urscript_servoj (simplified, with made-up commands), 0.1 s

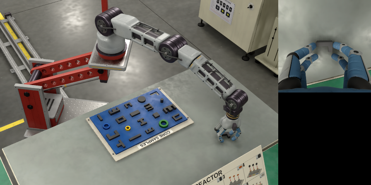R joints 35 79 31 0 70 -54, 926 -448 18, -1 1 -100, 95 32 0, 43, tips 18 -29 147, 18 29 146, -18 28 146, -18 -27 146. Torso joints 421. Base. Camera 644 -1684 1443, -9 72 -69, 99 13 1
servoj([0.6051, 1.3796, 0.5446, 0.0013, 1.2245, -0.9356])
rq_move(168)
set_thumb([0.018, -0.029, 0.147])
set_index([0.018, 0.029, 0.146])
set_middle([-0.018, 0.028, 0.146])
set_ring([-0.018, -0.027, 0.146])
set_torso([0.421])
set_base([0.000, 0.000, 0.0000])

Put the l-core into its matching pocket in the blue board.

servoj([0.6051, 1.3788, 0.5454, 0.0014, 1.2243, -0.9356])
rq_move(206)
set_thumb([0.018, -0.016, 0.143])
set_index([0.018, 0.011, 0.141])
set_middle([-0.018, 0.011, 0.141])
set_ring([-0.018, -0.010, 0.141])
set_base([0.000, 0.000, 0.0004])
